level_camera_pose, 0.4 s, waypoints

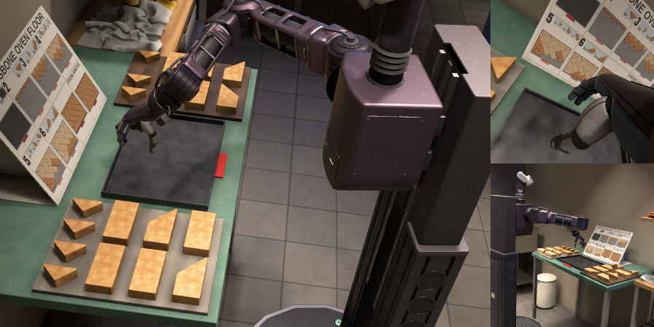R -165 962 1155, -1 100 -7, -95 1 32, 58, tips 13 4 105, 20 74 106, 5 75 106, -8 34 56, -18 33 51. Base. Camera 1876, 5 65 76, 100 -8 0
R459741539499600493405501532058t500500500i500500500m500500500r500500500l500500500 B500500500

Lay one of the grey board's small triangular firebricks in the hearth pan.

R438744516496600491411500546058t500499500r500500499l500500499
